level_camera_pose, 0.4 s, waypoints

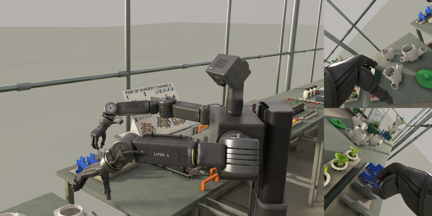R -306 619 1640, 0 100 0, -66 0 -75, 10, tips 13 30 103, 19 52 104, 5 52 104, -8 34 55, -18 33 49. L -192 488 923, -13 99 5, 92 14 -37, 81, tips 13 10 103, 18 -89 104, 3 -90 105, -11 -90 102, -24 -88 86. Base. Camera 1545, 0 24 97, 100 -2 0
R424655660500600500434500425010t500500500i500500500m500500500r500500500l500500500 L452622481487599505592514463081t500500500i500500500m500500500r500500500l500500500 B500500500

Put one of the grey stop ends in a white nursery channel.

R424655661500600500434500425022t499492502i500505501m500505501r500500501 L452622481488599505593513464081
